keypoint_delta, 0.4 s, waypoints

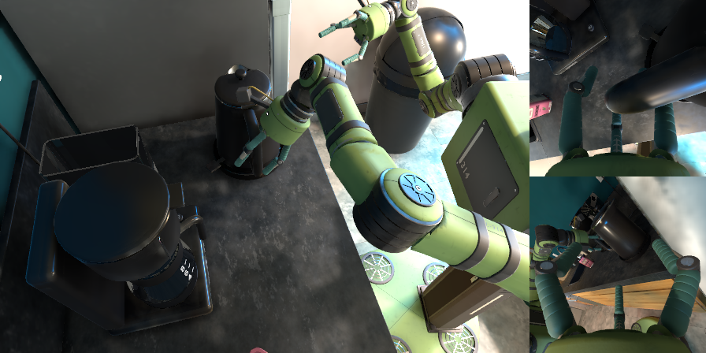R 156 563 797, -84 7 -54, -52 24 82, 102. L -44 611 470, -58 80 -16, -19 6 98, 66. Camera 748, -2 82 57, 100 3 0

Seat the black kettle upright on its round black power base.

R500500500503498497498501504 L550420513
